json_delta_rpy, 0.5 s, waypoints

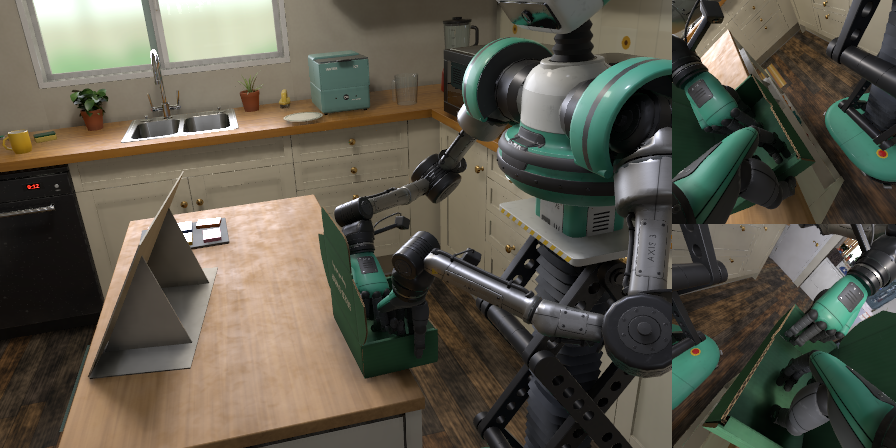R 369 -54 878, 7 -1 -100, -6 100 -1, 26, tips 15 26 124, 24 67 125, 7 67 125, -10 40 66, -22 39 59. L 332 87 896, 0 24 -97, -3 97 24, 26, tips 16 -32 123, 24 -74 125, 6 -74 124, -10 -41 64, -21 -39 59. Base. Camera 602 919 1516, -16 -91 -39, -98 20 -8

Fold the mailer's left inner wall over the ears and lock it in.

{"right": {"position": {"x": 1.5, "y": -0.6, "z": -13.1}, "rotation": {"roll": -1.3, "pitch": -0.3, "yaw": -0.4}, "grip": 0.38, "thumb": {"thumb_x": 0.7, "thumb_y": 0.0, "thumb_z": 0.0}, "index": {"index_x": 0.8, "index_y": 20.3, "index_z": 2.0}, "ring": {"ring_x": -0.1, "ring_y": 0.2, "ring_z": 0.1}, "little": {"little_x": 0.3, "little_y": 0.1, "little_z": -0.3}}, "left": {"position": {"x": 1.4, "y": 6.5, "z": -1.3}, "rotation": {"roll": 0.0, "pitch": 0.2, "yaw": 0.0}, "grip": 0.23, "thumb": {"thumb_x": 0.3, "thumb_y": -1.9, "thumb_z": -0.5}, "index": {"index_x": -0.2, "index_y": 2.9, "index_z": -0.4}, "middle": {"middle_x": 0.0, "middle_y": 2.1, "middle_z": -0.6}, "ring": {"ring_x": 0.0, "ring_y": 0.0, "ring_z": -1.1}, "little": {"little_x": 0.2, "little_y": -0.5, "little_z": -1.2}}}
